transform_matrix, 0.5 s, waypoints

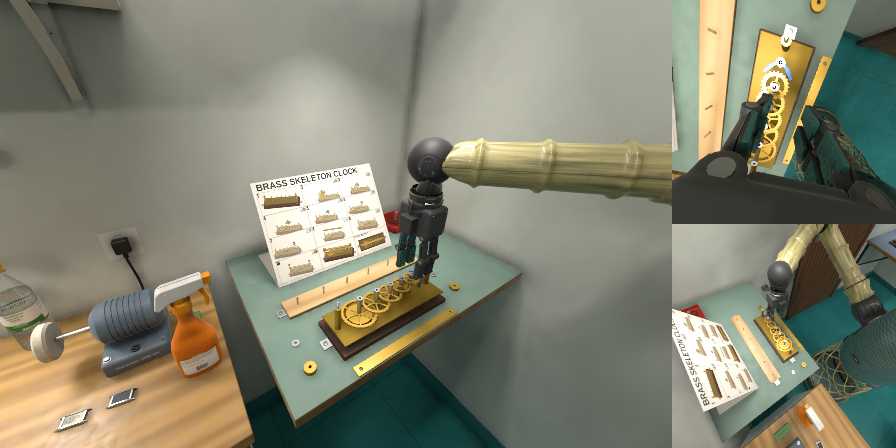R 562 -326 998, 1 0 -100, -96 -28 -1, 40. Base. Camera 138 -25 1350, 86 -24 -46, -27 -96 0
matrix: 0.284 -0.959 0.008 0.562 -0.959 -0.284 -0.004 -0.326 0.006 -0.006 -1.000 0.998; gripper: 0.040
base: 0.000 0.000 0.000

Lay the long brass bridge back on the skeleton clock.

matrix: 0.285 -0.958 0.005 0.489 -0.958 -0.285 -0.003 -0.283 0.004 -0.004 -1.000 0.991
